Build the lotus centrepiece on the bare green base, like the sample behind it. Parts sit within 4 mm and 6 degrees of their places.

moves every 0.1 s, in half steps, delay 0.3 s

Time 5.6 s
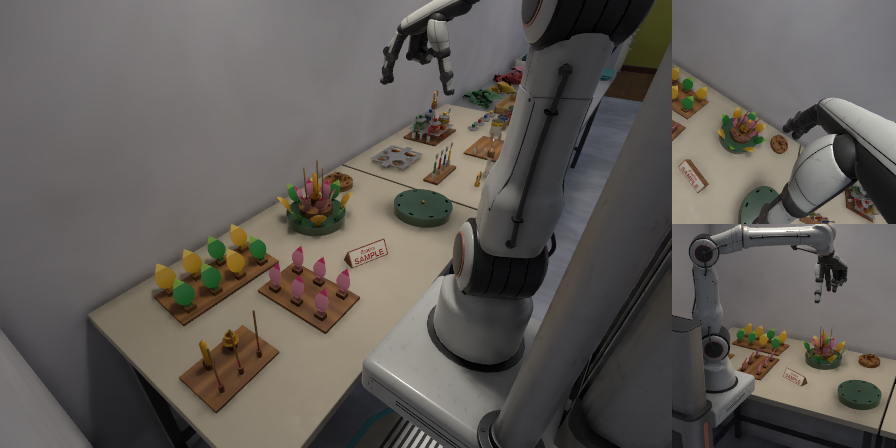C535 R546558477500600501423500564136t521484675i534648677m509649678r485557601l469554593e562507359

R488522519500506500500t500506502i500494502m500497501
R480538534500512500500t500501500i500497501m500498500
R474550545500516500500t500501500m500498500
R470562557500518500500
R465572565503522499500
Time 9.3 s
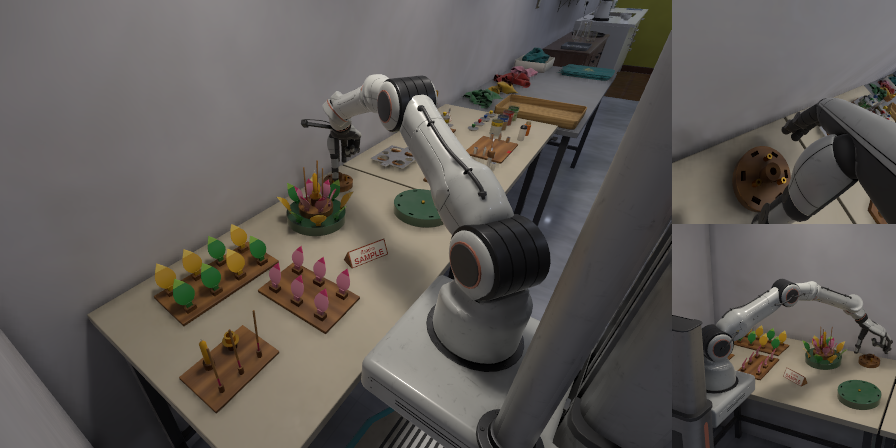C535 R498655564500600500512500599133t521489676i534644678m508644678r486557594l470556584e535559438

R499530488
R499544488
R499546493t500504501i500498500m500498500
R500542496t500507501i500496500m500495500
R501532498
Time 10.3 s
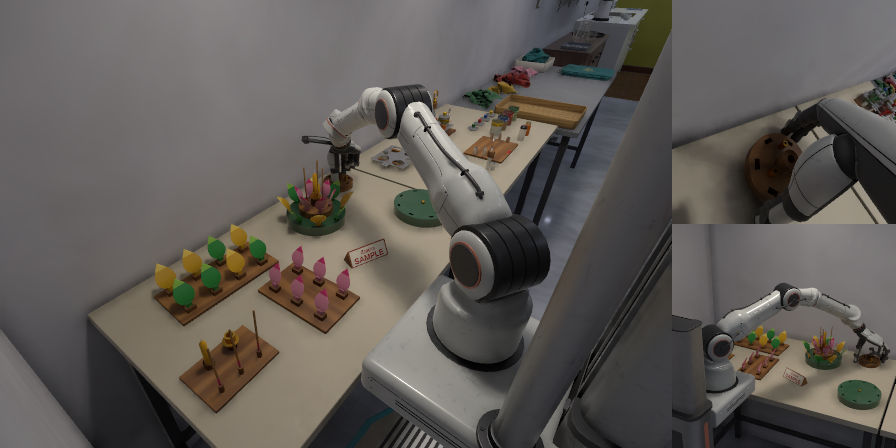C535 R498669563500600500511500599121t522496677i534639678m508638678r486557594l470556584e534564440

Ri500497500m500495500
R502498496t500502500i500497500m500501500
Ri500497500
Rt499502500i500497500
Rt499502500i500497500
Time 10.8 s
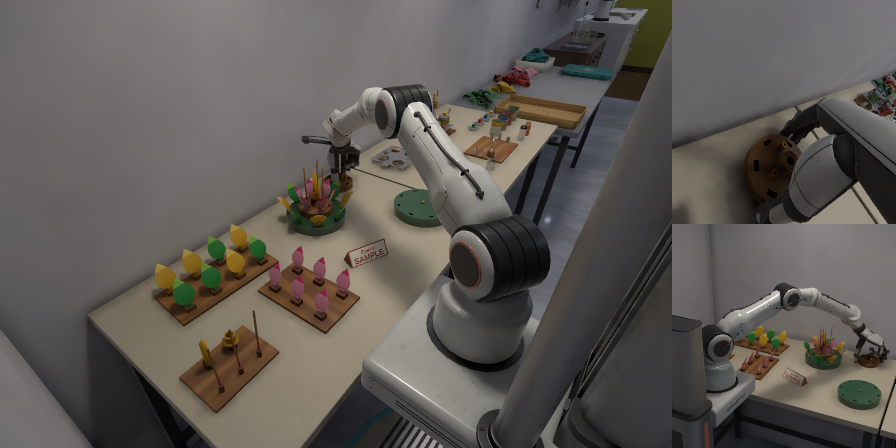C535 R498668563500600500511500599111t522500677i533634678m509631678r486557594l470556584e534564440

Ri500497500
Rt500499500i500501500m500499500
Rt501505500i500498500m500496500r500500498l500500498
Rt501512501i500495501m500493500r500500496l501500496
Rt501514501i500494501m500493500r500500496l501501496
R499496497t500514500i499491500m500493499r500500496l501501496
R499484497r500500496l501501496
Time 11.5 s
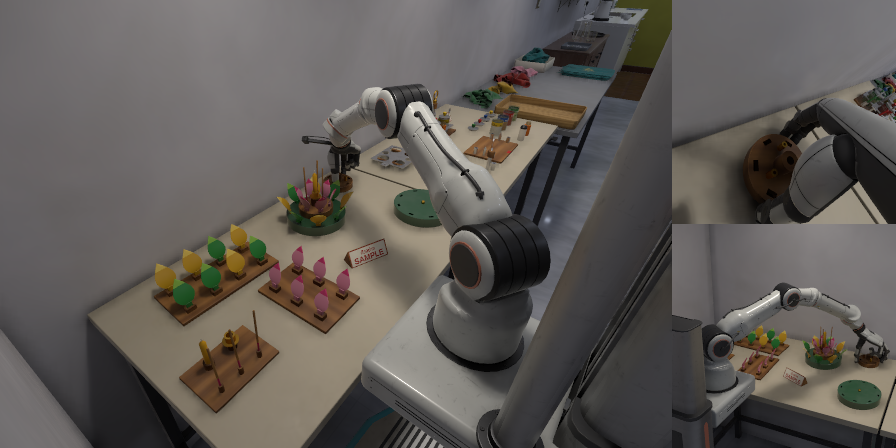C535 R498669562500600500512500599107t521503677i534631678m509631678r486557592l470556583e534564440

R501470498r500500496
R508454493502502501500r500501496l500501497
R521450486500504500500i500493501m500495500r499501496l500501497
R545454470500510500500
R571468451500514500500r499501496l500501497
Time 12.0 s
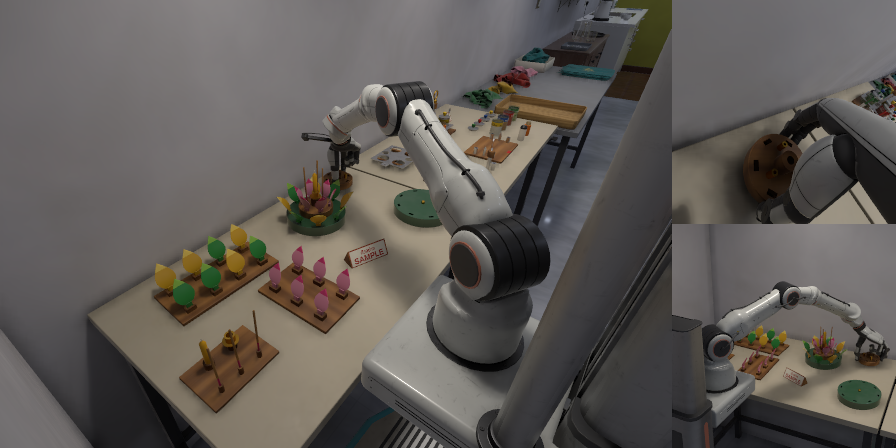C535 R498665562500600500512500599105t521503677i533630678m509630677r486557586l470557577e534563439

R585476441500518500500
R592478438498520499500
R594484437498520499500r500502499l500501499
R598486434498520499500
R600486435496520498500
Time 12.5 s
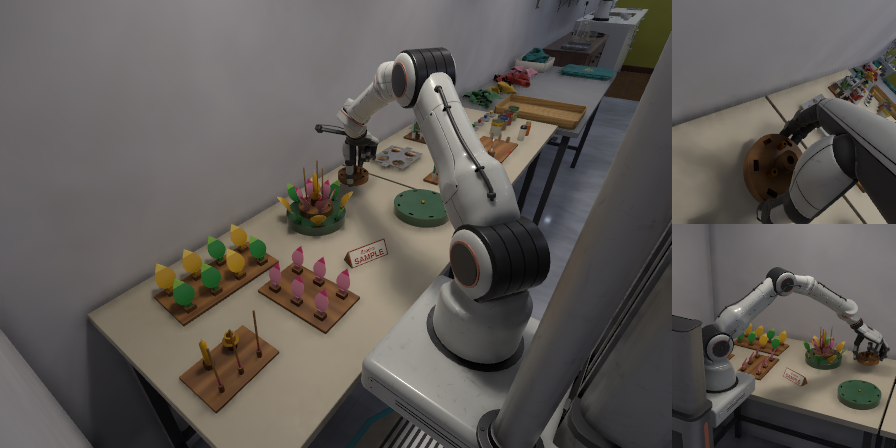C535 R515656552499600501524499597105t521504677i534630678m509630678r486558581l469559573e540546432

R601484433496520498500r500502499
R598486434498520499500
R598486434498522499500
R593488439496520498500
R590490441497518496500
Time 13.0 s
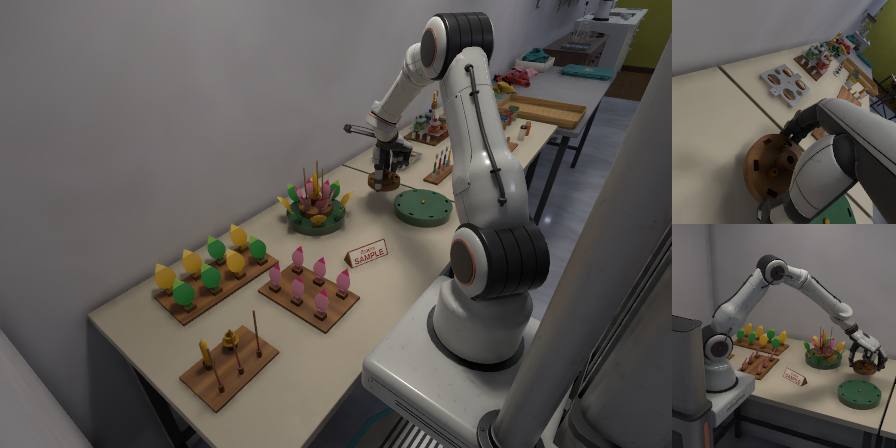C535 R541652535499600501541499591105t521504677i534630678m509630678r486560580l469560572e550530421

R584494445499518497500
R574500451498516499500
R546510468498510499500
R522522484
R507518495499502497500
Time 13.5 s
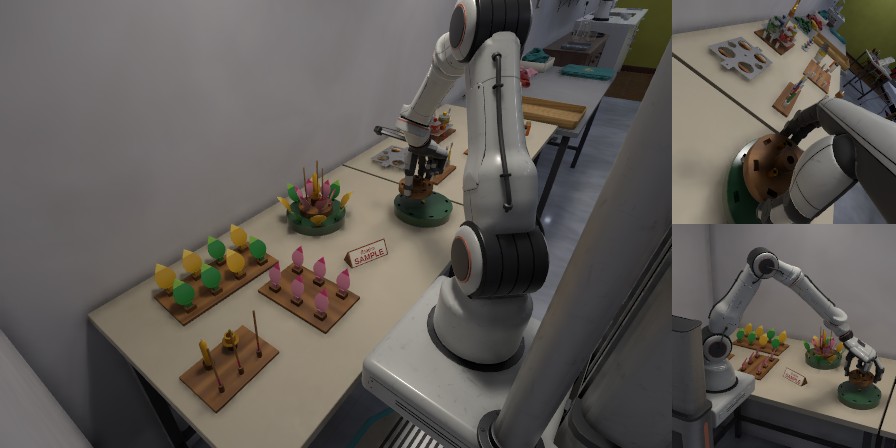C535 R565650520499600501556499583105t521504677i534630678m509630678r486561580l469560572e558521410

hold
hold
R499496497498500499500
hold
R500500500
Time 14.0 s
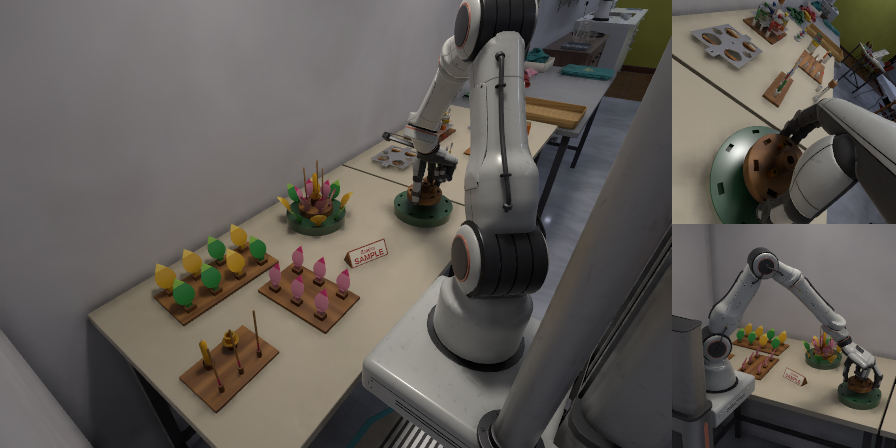C535 R570654517500600501559500580105t521504677i534630678m509630678r486561580l469560572e560521410

R502504501501502503500
R502506501500502504500t502514501i499492500
R503504499
R501504498
R499506497
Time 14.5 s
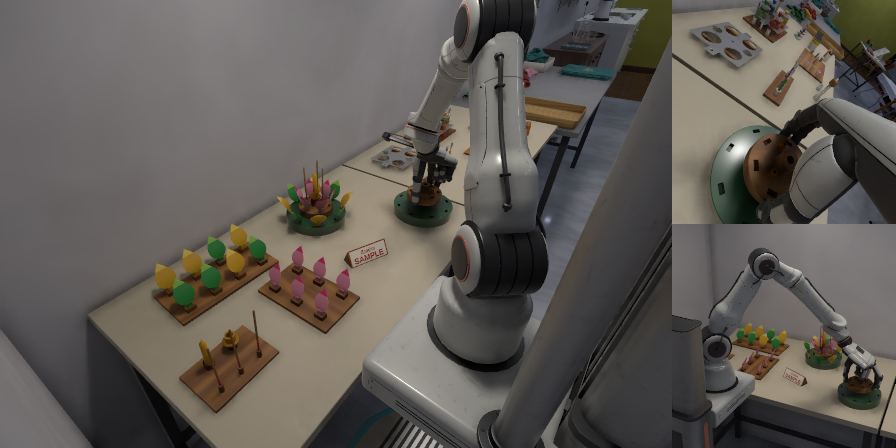C535 R570655517499600500560501580105t521504677i534630678m509630678r486561580l469560572e560522410

R499508497
R498508499
R501506498
R501506498
R499506497
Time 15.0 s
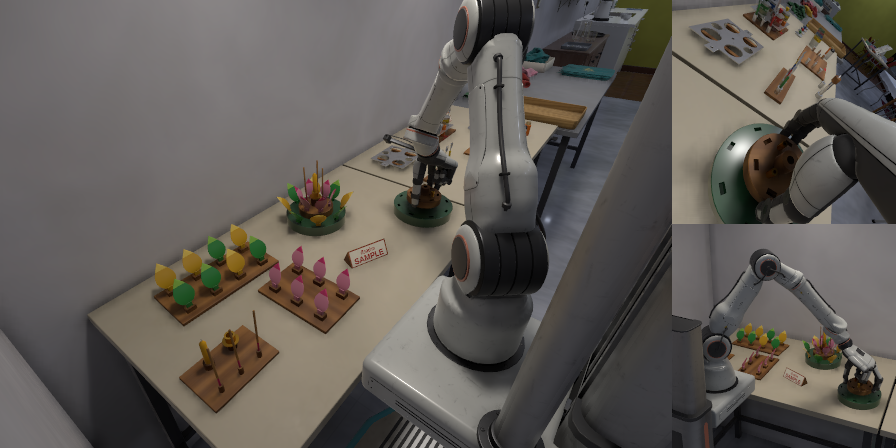C535 R570657517498600499560502580105t522504677i534630678m509630678r486561580l469560572e560522412

R499508497
Rt500514501
R499502497
hold
hold
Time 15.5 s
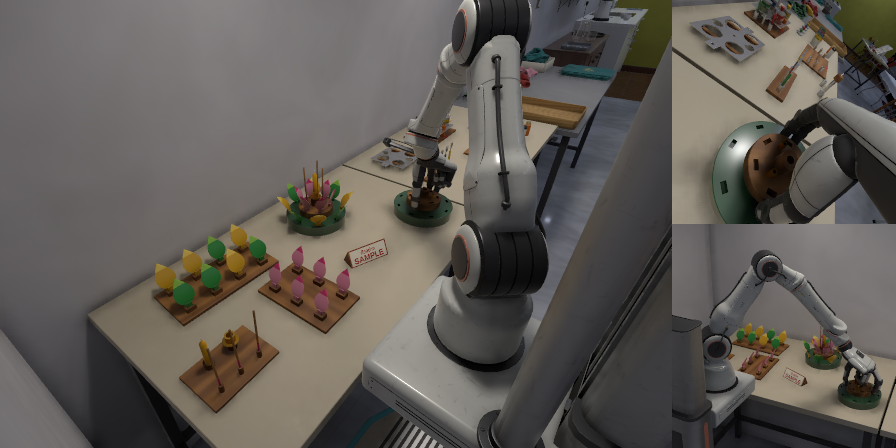C535 R570660517498600499560502580105t522504677i534630678m509630678r486561580l469560572e560524413

R501496498
R499496497t500521500i499489501m500491500
R497496494t500527500i499486501m500488500
R494498486
R491498479t501527499i499483501m500485499
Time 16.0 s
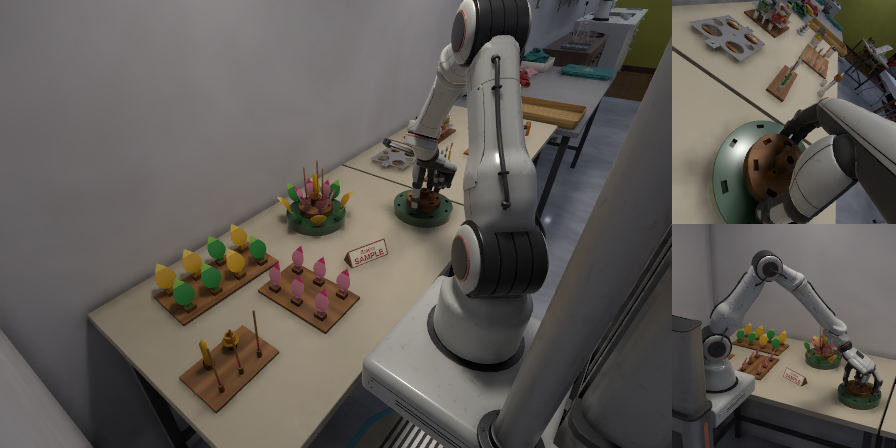C535 R570660517498600500560501580105t522504677i534630678m509630678r486561580l469560572e560524414

R485498472t501525499i498481501
R484498467
R486498467
R487498468
R489498474
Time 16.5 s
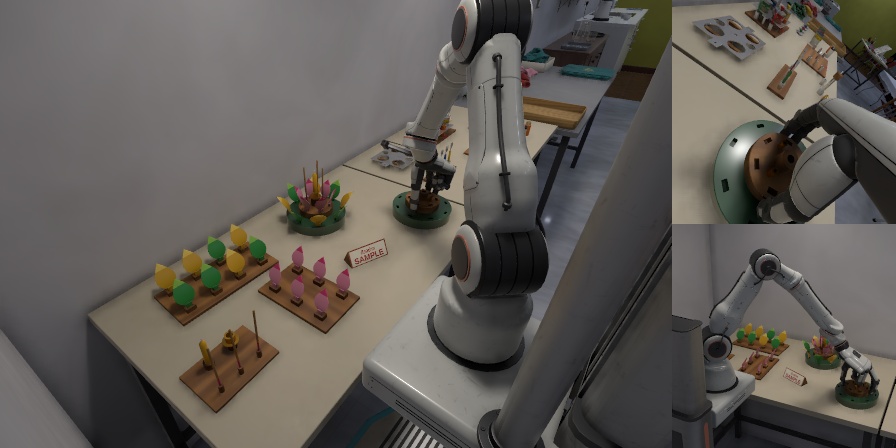C535 R568660513498600500560501580104t521506677i534631678m509631678r486561580l469560572e559522412

R491498479
R494498486
R497498492
hold
hold
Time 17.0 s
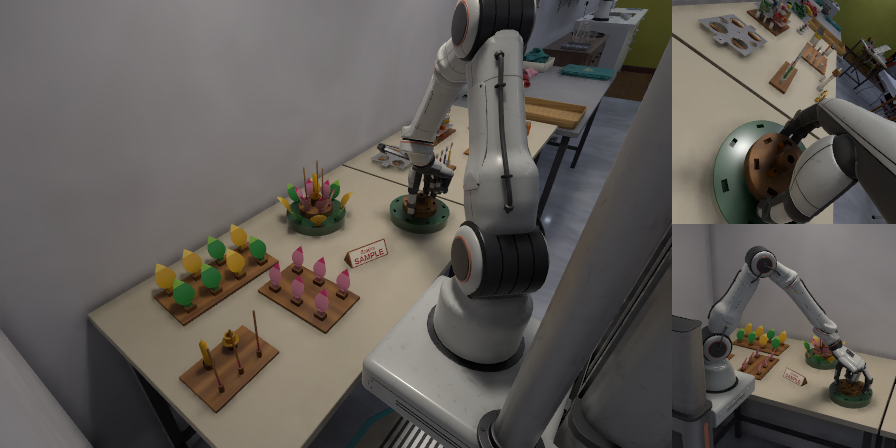C535 R565660508498600500560501580104t521506677i534631678m509631678r486561580l469560572e558520408

Rt501515500i499490500m500492499
Rt500502500i500499500m500499500
Rt500499500i500501500m500501500
Rt500499500i500502500m500502500
R501498498t500499500i500502500m500502500
Rt500498500i500502500m500503500
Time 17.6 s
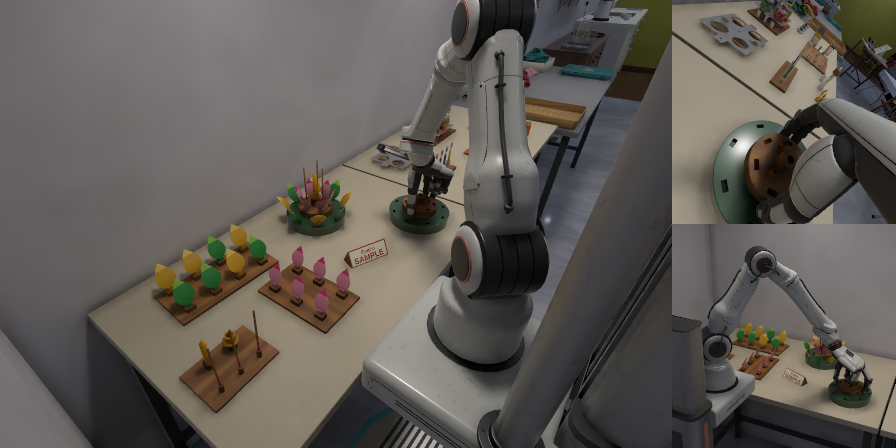C535 R565660507498600500560501580106t521504677i534632678m509631678r486561580l469560572e558520408

Rt500491500i500508500m500508500r500499502l500499502
Rt500488500m500509500r500499505l501497507
Ri500506500r500495507l500498505
Rr500498509l501498507
Rr500500506l501499506
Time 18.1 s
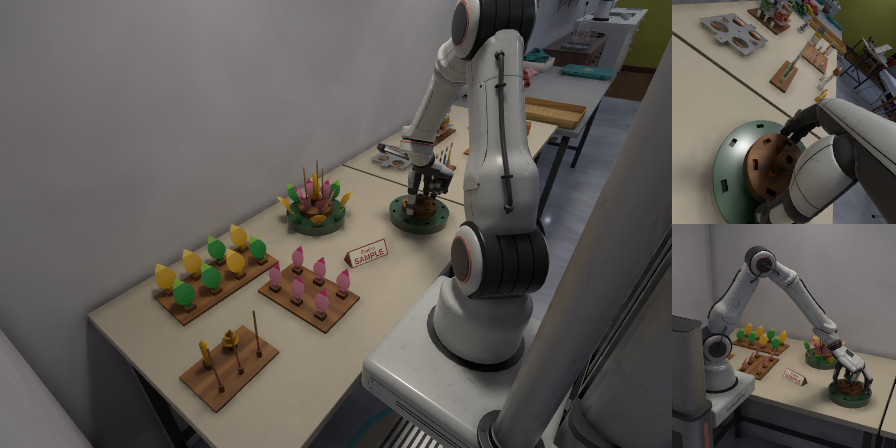C535 R565660507498600500560501580120t521497677i534639678m509638678r486560581l469559573e558520408

Rr500500506
Rr500500503l501499503
Rr500499502
Rr500500502
Rl500500501
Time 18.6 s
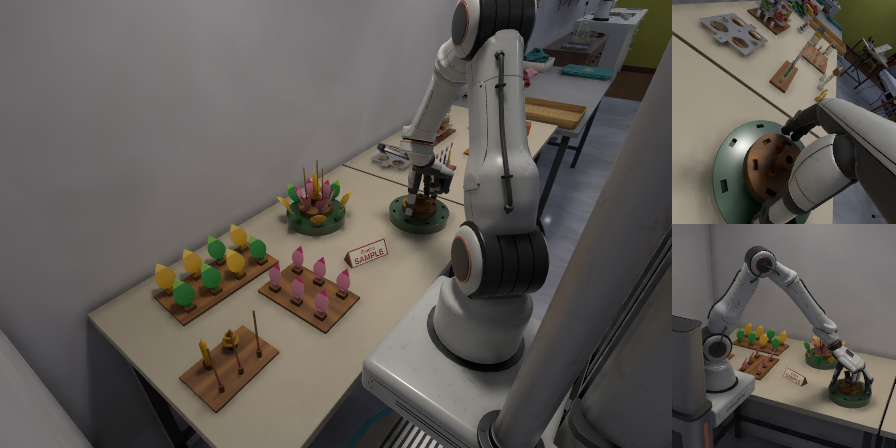C535 R565660507498600500560502580131t521490677i534642678m509643678r486558592l470556583e558520408

hold
hold
hold
R499500497
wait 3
R500484500
R500468500
R501454498
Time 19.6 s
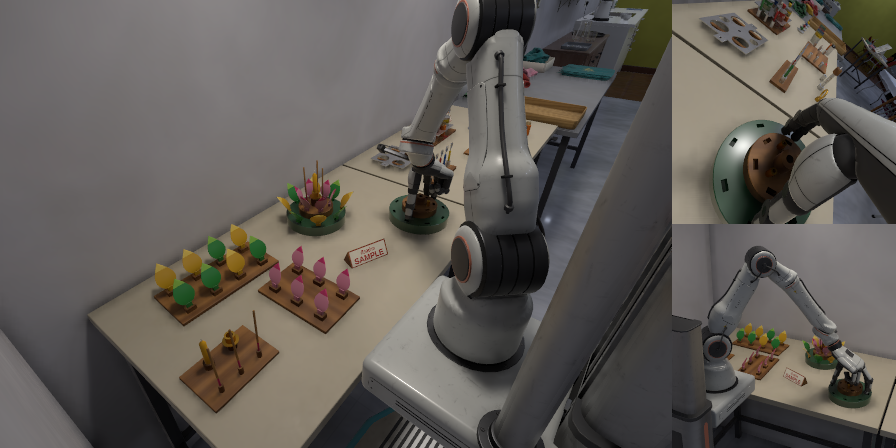C535 R565660507498600500560502580131t521490677i534642678m509643678r486557594l470555585e558520408

R497446496
R487432491498496499500
R472424485498490499500t500501500i499497500m500497500
R445436471494482499500t500506500i499491500m500492500
R419454460492476498500t500510500i500488500m500488500
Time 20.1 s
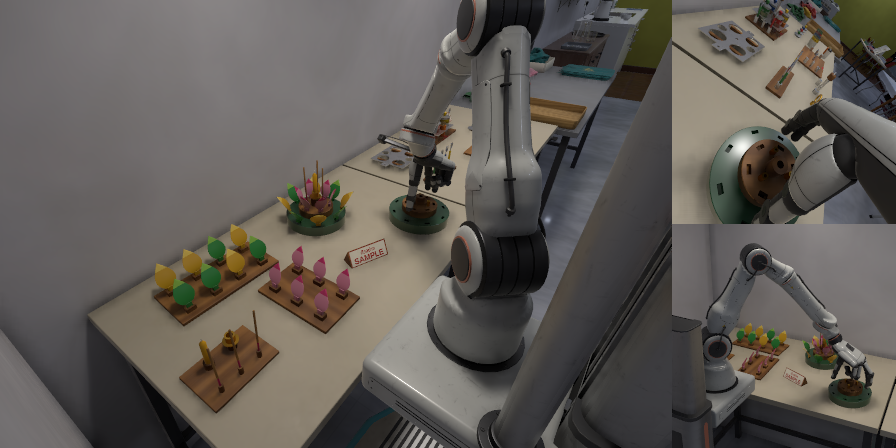C535 R565652507498600500560501580131t521490677i534642678m509643678r486557594l470555585e559517402

R404472454490472497500t500510499i500488500m500488500
R398486449490470497500t500509499i500488500m500488500
R395496447488468496500t500510500i500488500m500488500
R393500446488468498500t500512500i500488500m500488500
R393502446488468498500t500512500i500488500m500488500
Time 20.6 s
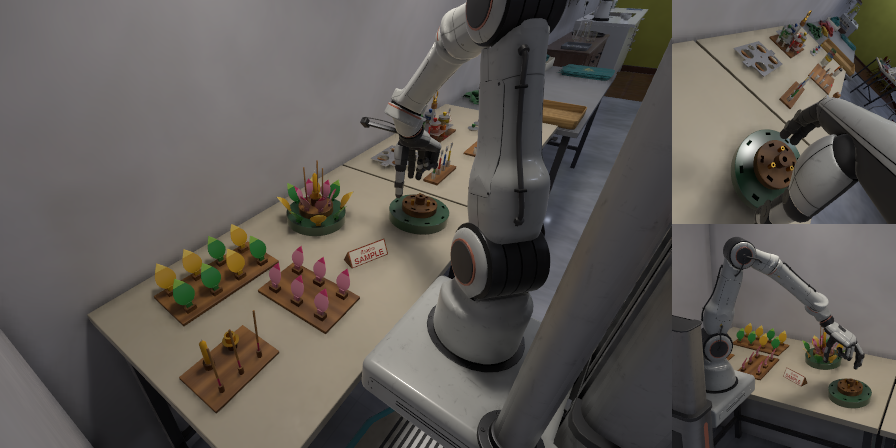C535 R546637498502600495543504590106t521501677i534628678m509630678r486557594l470555585e556511387

R393500446490466497500t500510500i500488500m500488500
R391500445491468495500t500510500i500488500m500488500
R391500445491468495500t500510500i500488500m500488500
R391502445489468494500t500510500i500488500m500488500
R393502446491468495500t500510500i500488500m500488500
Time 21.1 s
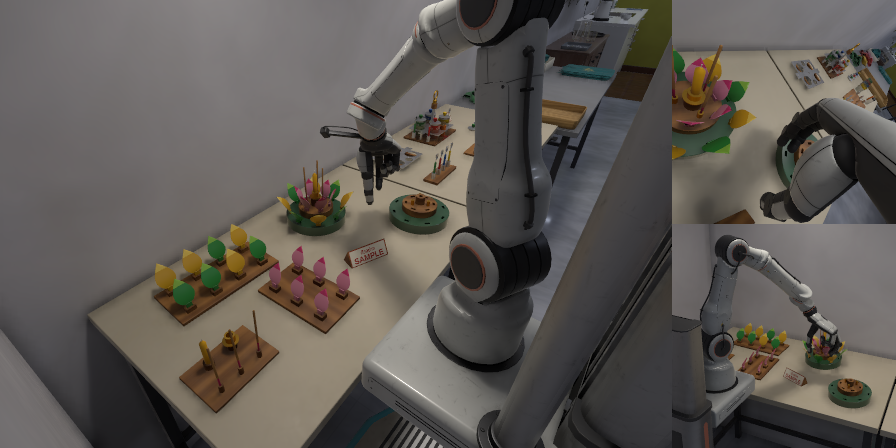C535 R518636483509599488515511598071t521517677i533609678m509611678r486557594l470555585e552510382

R391502445491468495500t500510500i500488500m500488500
R392502443491468495500t500511500i500494500m500494500
R392500443492468494500t500511500i500495500m500495500
R392500443492468494500t500511500m500496500
R390502442495466493500t500504499i500495499m500495499r500500499l501500499
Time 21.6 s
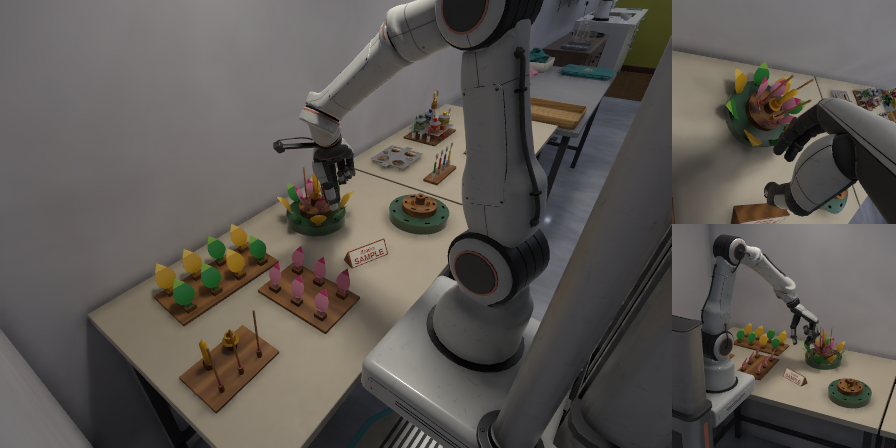C535 R490636468521597486487517598037t521533677i534590678m509592678r486557594l470555585e544512382

R392502443495466493500t500501500i500499500m500498500r499500500l501500500
R392502443495468493500t500501500i500499500m500499500
R392500443495468493500t501510498i499497499m500496499r500500498l500500498
R395502442497468494500t500502500i500501500m500501500r501500500l500501500
R395502442497468492500t500501500r501500500l500500501
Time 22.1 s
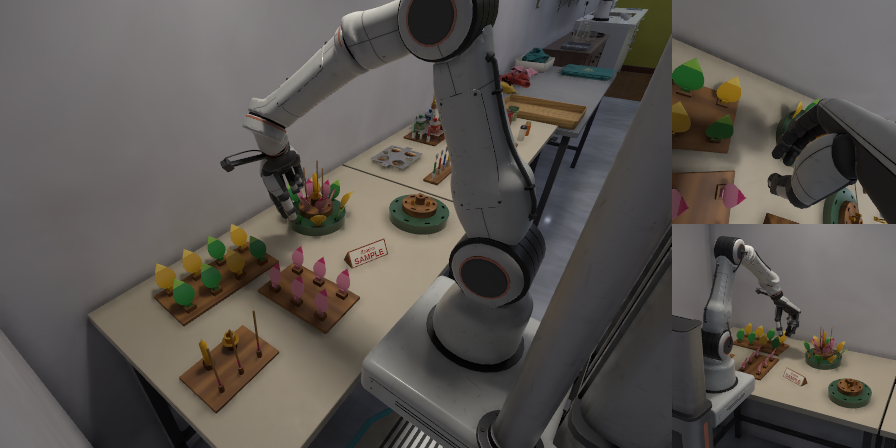C535 R464636455532594489463523590022t521543676i534586678m509586678r486557594l470555584e534515383

R395502442497470492500r500500501l500500501
R398504444499470493500m500501500
R404508447499470493500
R409516450499472493500
R420528455500476496500
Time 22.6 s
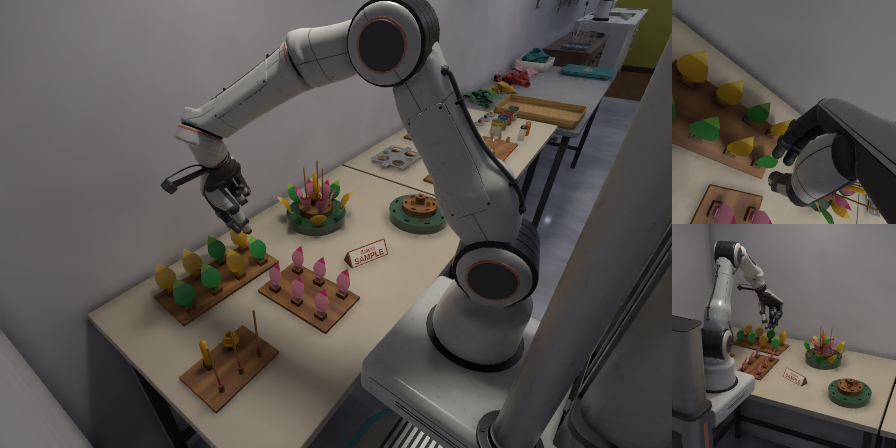C535 R436636439543590498441530575020t522546676i533587678m509587678r487557594l470556585e517523382

R437538465501480498500
R463540480500488500500
R488536493
R499522502
hold
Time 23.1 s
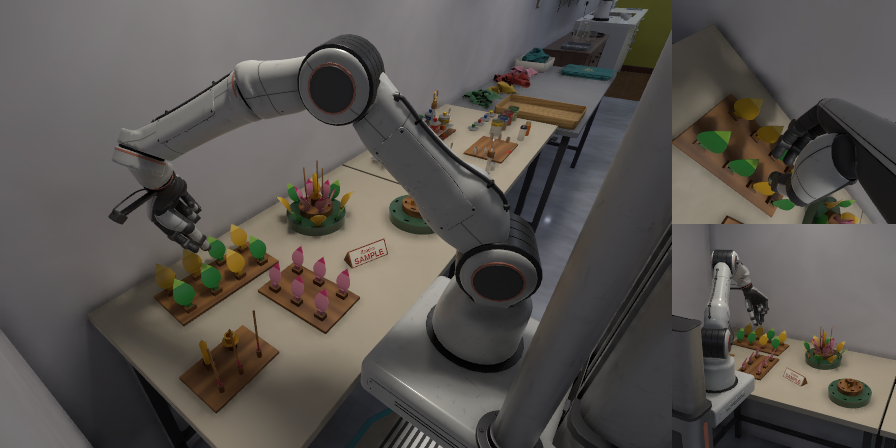C535 R413642427549587509427535559020t522546676i533587678m509587678r486557594l470556585e501534380

hold
hold
hold
hold
R505498503
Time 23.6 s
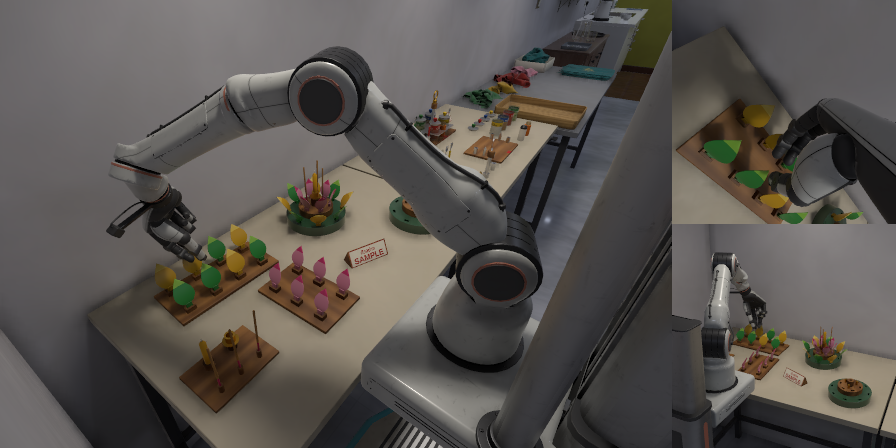C535 R411647426548587510426534558020t522546676i534587678m509588678r486557594l470556585e499537380

hold
hold
hold
R511510492
R520524483
R525534479
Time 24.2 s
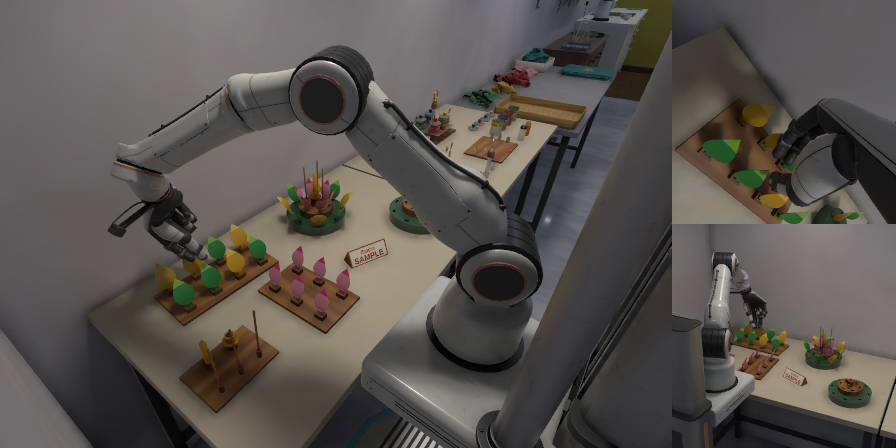C535 R411647427548587510426534558020t522546676i534587678m509588678r486557594l470556585e499537380

R525536479t500502500i500497500m500498500
R524534481t500504500i500495500m500495500
R519526485i500495500
R511514492t500504500i500495500m500495500
R505504498t500504500i500495500m500495500
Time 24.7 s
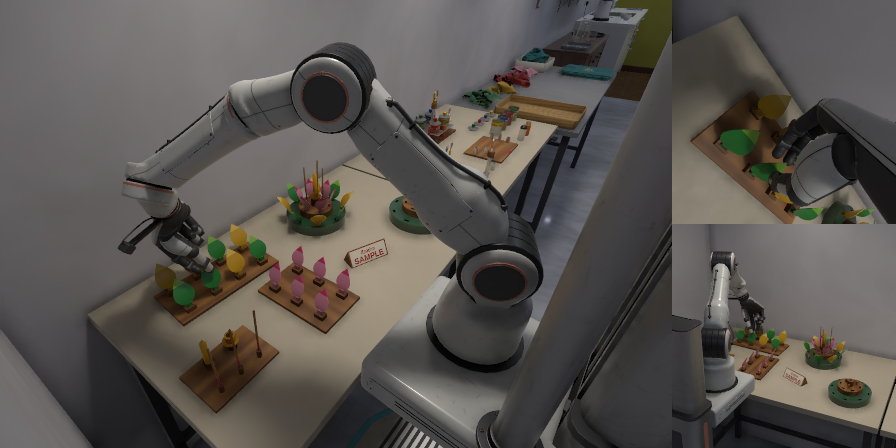C535 R416655422548587510426534558018t522547676i534586678m509587678r486557594l470556585e500536379

Ri500495500m500495500
Rt499504500i500494500m500495500
Rt499504500i500494500m500495500
Rm500495500
Rt500502499i500498499m500499499
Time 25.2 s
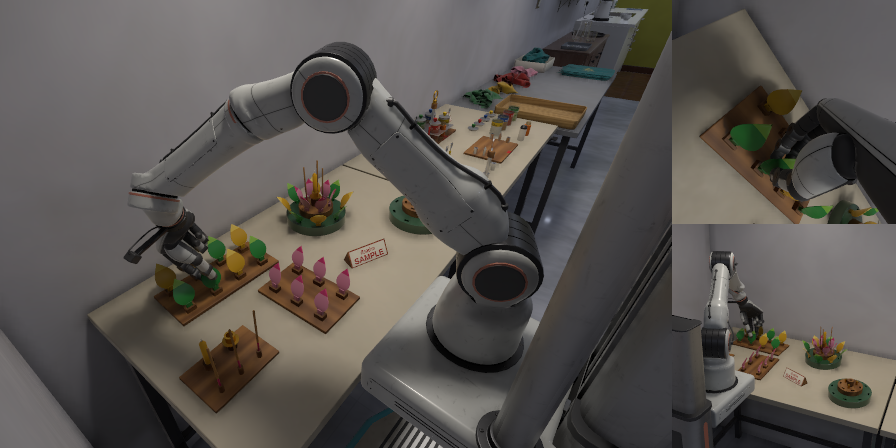C535 R418658421548587510426534558003t522553676i534577678m509578678r486557594l470556585e500535378

Rt501507497i499498498m500498498r500500498l501500498
Rt502512496i498496498m500497497r500500496l501501496
Rt502512496m499495497r500500496
Ri499495498r500500496l501501496
R506498497i499494498m499494498r500500496l501501497
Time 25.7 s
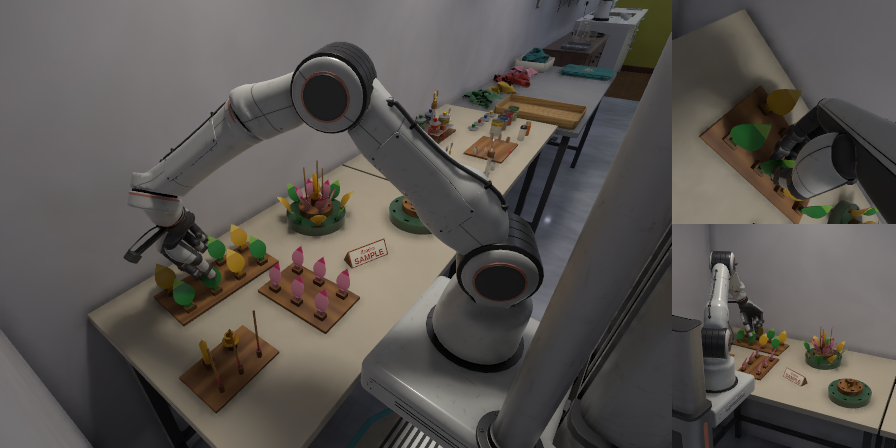C535 R418658421548587510426534558000t521554676i534574678m509576678r486557593l470556584e500535379

R510498494r500500496l501501497
R517496489m500495498r499501496l500501497
R524498485t501511497r499501496l500500497
R527500483r500501496l500500497
R525500482t501510497r500501496l500501497
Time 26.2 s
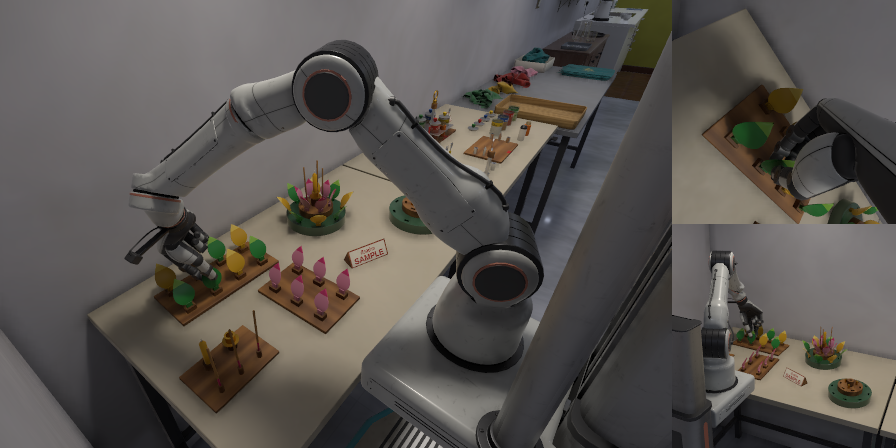C535 R419658420548587510426534558000t521555676i534574678m508575677r486557586l470557578e501535378

R521500486
R516500491
Rr499502499l500501498
R505500498
hold
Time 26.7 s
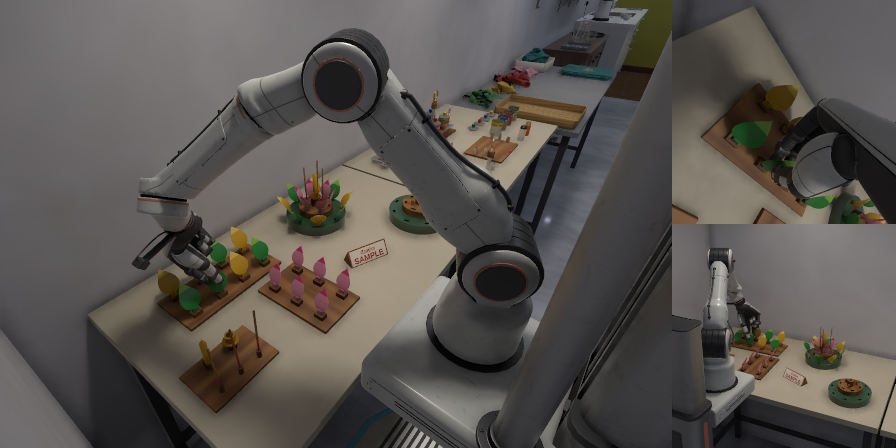C535 R424658416548587510426534558000t521556676i534575678m509576678r486558581l469559574e504531376

Rr500502499
hold
hold
R503484499
R503468499
R502450501
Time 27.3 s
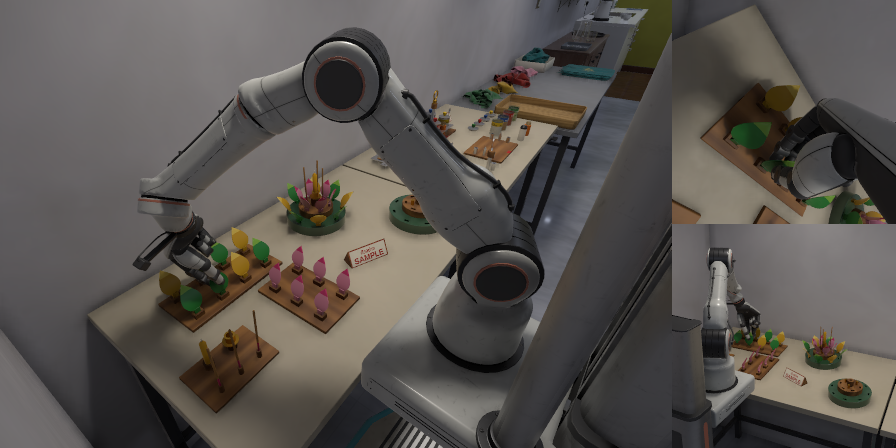C535 R424658416548587510426534558000t521556676i534574678m509576678r486561579l469560572e504531376

R505440503
R516428508500508500500
R532418517498518499500
R557430530499530497500
R580448542499540497500
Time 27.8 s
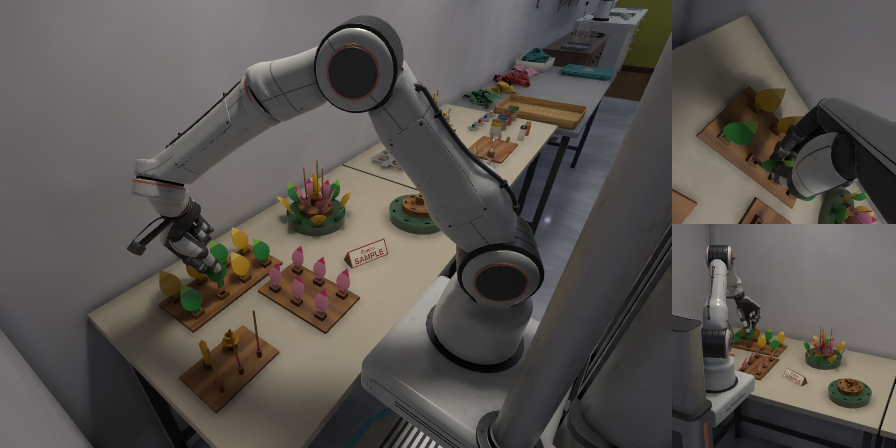C535 R425647416548587510426534558000t521556676i534574678m509576678r486561579l469560572e508527375

R593468547499548497500
R598480550499552497500
R602492551499554497500
R604498552499554497500
R606500552499554497500
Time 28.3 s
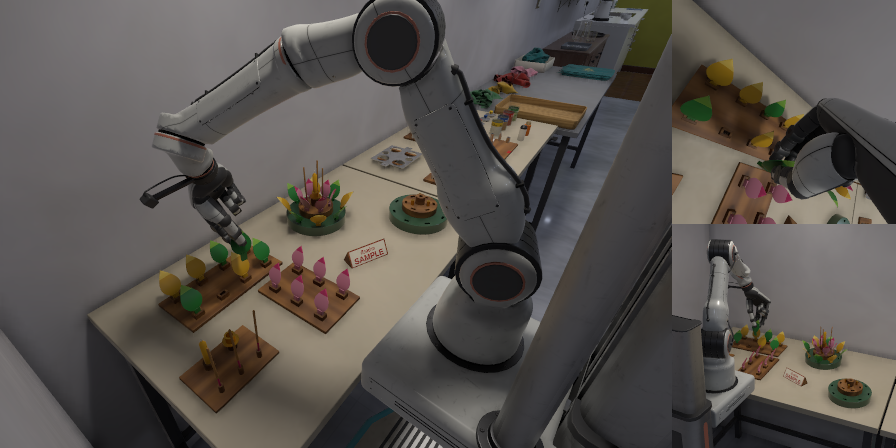C535 R443633425548587492450535579000t521556676i534574678m509576678r486561579l469560572e520520376

R604500551499552497500
R606500552499552497500
R607500550499554497500
R608500548499554497500
R610500549499554497500
